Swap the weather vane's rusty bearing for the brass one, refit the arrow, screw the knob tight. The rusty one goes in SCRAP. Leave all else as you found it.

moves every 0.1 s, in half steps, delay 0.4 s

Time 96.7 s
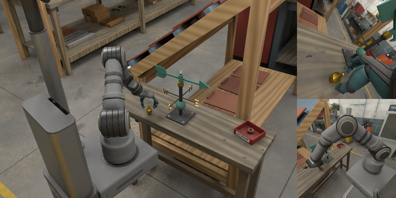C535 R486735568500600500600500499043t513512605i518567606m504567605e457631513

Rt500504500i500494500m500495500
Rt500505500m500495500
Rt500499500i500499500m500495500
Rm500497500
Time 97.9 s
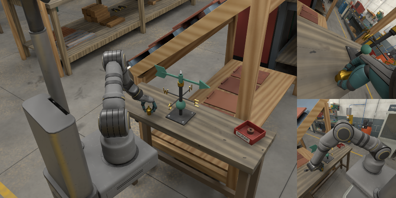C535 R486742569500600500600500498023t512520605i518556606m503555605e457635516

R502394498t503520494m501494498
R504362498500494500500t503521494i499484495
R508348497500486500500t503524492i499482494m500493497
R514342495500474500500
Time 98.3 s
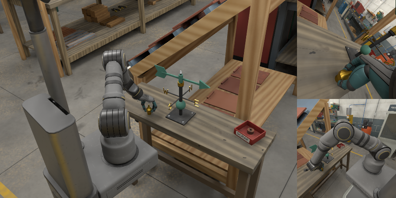C535 R486740569500600500600500498022t512520605i518556606m503555605e457634515

R520342495500460500500
R528344494500448500500
R534350494500438500500
R537356492500432500500
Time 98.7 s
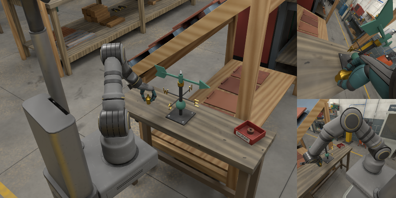C535 R487720569500600500600500501022t512520605i518556606m504554605e458622506

R537362492500428500500
R539372492500426500500
R541382492500426500500
R545404493500426498500
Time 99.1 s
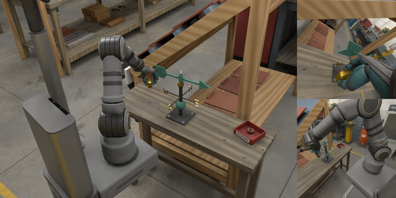C535 R490697568500600500597500524022t512520605i517556606m503554605e461609490

R547430491500426498500
R551456491500426498500
R553476491500426500500
R553488491500426500500
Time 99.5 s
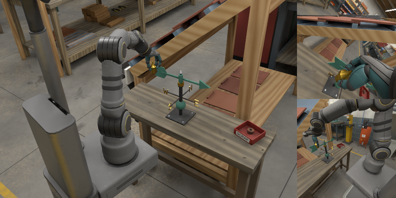C535 R497672567499600500576500565022t512520605i517556606m503554605e462603475

R553494491500424500500
R551496493502424500500
R549498493502424500500
R545498493502426500500
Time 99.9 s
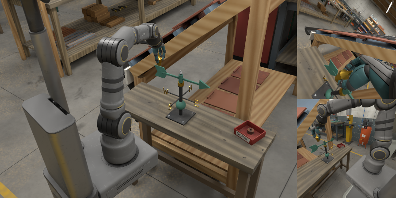C535 R504663566500600500543500590022t512521605i517556606m503554605e464602471

R545498493502426500500
R543498493502426500500
R543500493500426500500
R539500490500426500500
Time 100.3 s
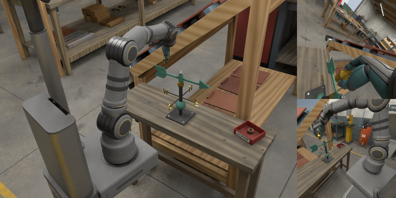C535 R513662565499600499501501600022t512521605i517556606m503554605e472605475

R537500492500430500500
R537504492500434500500
R534512494500436500500
R528520494500448500500
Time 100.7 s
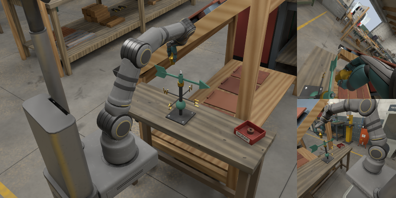C535 R520662564500600500459500591022t512521605i517556606m503554605e483611481

R518528495500464500500
R510524497500482500500
hold
hold
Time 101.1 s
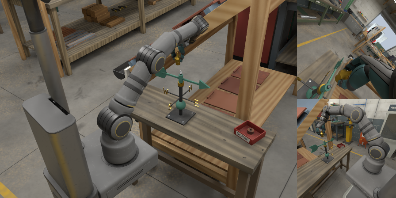C535 R526663563500600500426500568022t512521605i517556606m503554605e495623490

R500500498t501524492m501494498
hold
hold
hold
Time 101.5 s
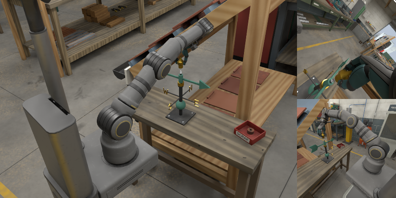C535 R528667562500600500416500555022t512521605i517556606m503554605e499631494

hold
R502502498
R502508498500498502500
R502512496500498504500
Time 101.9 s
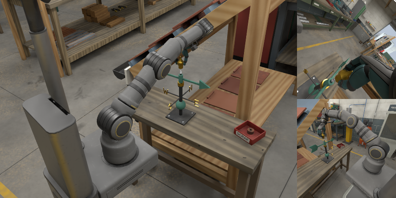C535 R528667562500600500416500555022t511521604i517556606m503555605e499631494

R502512496498500504500t504524492
R502512496498500504500
R502514498
R500514498
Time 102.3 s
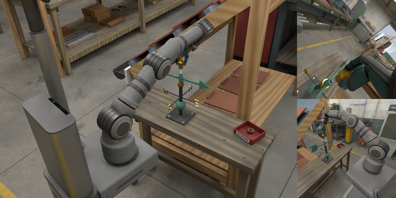C535 R529668562500600500416500555022t511521604i517556606m503555605e499631494

R500514498
R500512498
R500512498
R502512498
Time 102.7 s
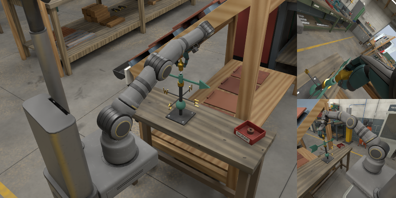C535 R529670562497600498416499554022t511521605i517556606m503555605e500633495

R502510498
hold
hold
R502498498
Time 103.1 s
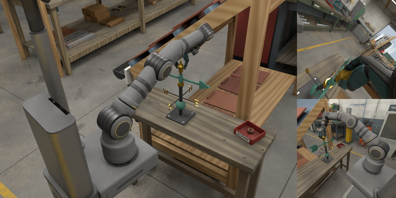C535 R529673562497600498416498554022t511521605i517556606m503555605e500632494

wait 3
Rt505523492
hold
R502498498500514500500
R502498498500548498500
R500498498502582494500
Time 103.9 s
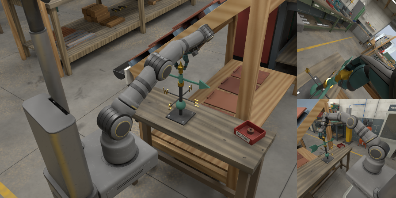C535 R529674562497600498416498554022t511521604i517557606m503555605e500632494

R500498498502610492500
R500498498500630494500
R502500498500644498500
R502500496500650500500
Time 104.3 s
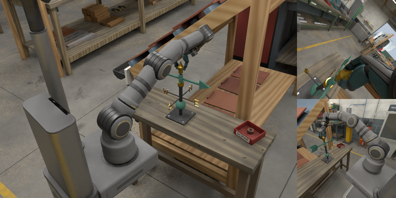C535 R529674562497600499421499561022t513521604i518557606m503555605e499629492

R502500496502642500500
R502500496502630498500
R500500498500620498500
R500500498500614500500
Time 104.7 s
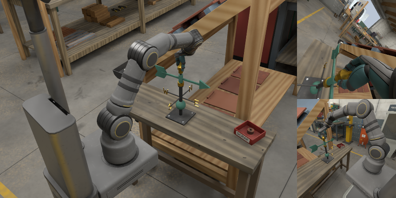C535 R529674562500600499479501598022t513521604i518556606m503554605e485612481

R502500498500614500500t502523492i499481493
R502500498500620498500
R502500498498632498500
R502498498496644498500
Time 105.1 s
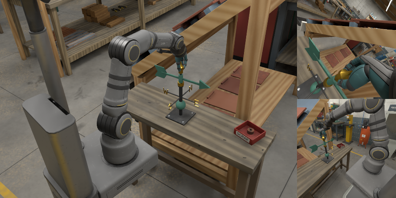C535 R529674561499600500555501584022t513521604i518557606m503554605e471605478

R502498498496650498500
R500498498498650498500
R500498498498640498500
R500498500498628498500
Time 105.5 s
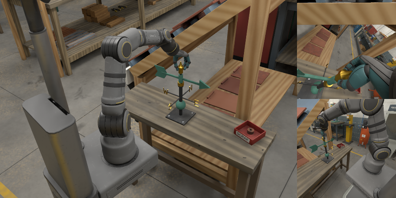C535 R529674561498600501595501530022t513520604i517556606m503554605e465608486

R500500498498592500500
R500500498
hold
hold
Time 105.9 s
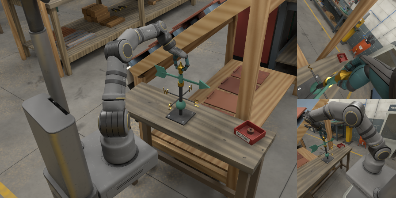C535 R529674561500600501585501447022t512520604i517555605m503554605e465621505

R500498498500502500500
hold
hold
hold
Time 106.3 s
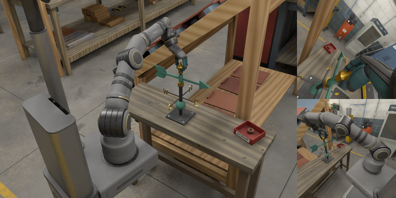C535 R529674561500600500558500418022t511520604i517555605m503554605e473634513

R502498498500498500500t502516496i500490497m500497499
Rt500503500i500498500m500499500
Rt500499500i500501500m500501500
R502498498500490502500t500499500i500501500m500502500
R502498500500458502500t500499500i500502500m500502500
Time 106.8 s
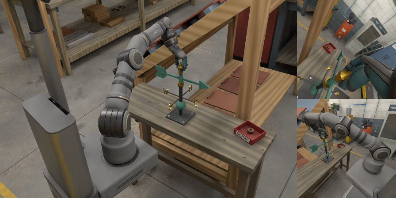C535 R529674561500600500557500418022t511520604i517555605m503554605e473634513

R502498498500420500500t500498500i500502500m500503500
R502498498500388500500t501494500i500507500m500508500
R500500498500372500500m501509500
R500500498500366500500t501498500m500506500
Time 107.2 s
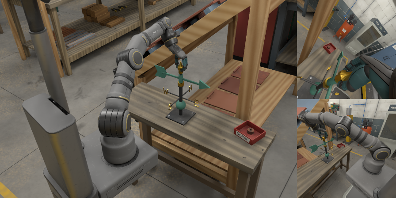C535 R529674561500600500558500419026t511517605i517557606m503555605e473634513

R500502500500364500500t501501500m500502500
R500500500502364500500
R500500500502364500500
R500498500502370500500
